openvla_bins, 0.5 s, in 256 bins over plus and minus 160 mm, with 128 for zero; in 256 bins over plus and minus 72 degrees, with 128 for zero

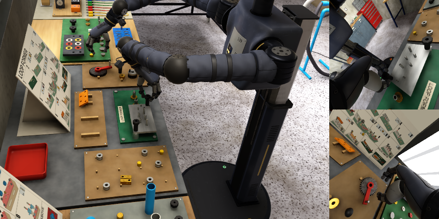R -306 -277 1617, -8 80 60, -93 16 -33, 42, tips 15 18 124, 24 75 125, 6 75 125, -10 40 66, -21 39 60. L -68 -54 1405, -8 79 60, -93 -27 24, 21, tips 16 -28 124, 24 -64 125, 6 -64 125, -10 -43 56, -22 -42 50. Base. Camera 890, 8 -79 -60

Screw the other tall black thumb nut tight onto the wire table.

128 128 128 128 128 128 110 128 128 128 128 128 128 128 128 128 128 128 128 128 128 128 128 129 128 135 51 70 75 128 129 128 128 126 128 128 126 128 128 128 131 128 130 131 128 128 128
